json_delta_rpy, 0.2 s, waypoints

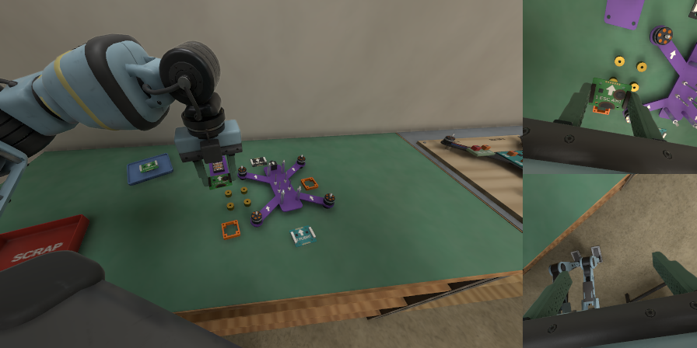R 365 -339 206, 0 0 -100, 0 -100 0, 110. L 452 208 101, 0 -1 -100, 58 -82 1, 50. Base. Head 19 44. Camera 219 27 377, 68 24 -69, 33 -95 0

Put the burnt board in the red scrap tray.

{"right": {"position": {"x": 0.0, "y": 0.0, "z": -0.2}, "rotation": {"roll": -0.1, "pitch": 0.0, "yaw": 0.0}}, "left": {"position": {"x": -31.1, "y": 41.5, "z": -0.6}, "rotation": {"roll": 0.1, "pitch": 0.5, "yaw": 0.0}, "grip": 0.43}, "base": {"forward": -0.1, "left": 0.0, "turn_left": 0.0}}
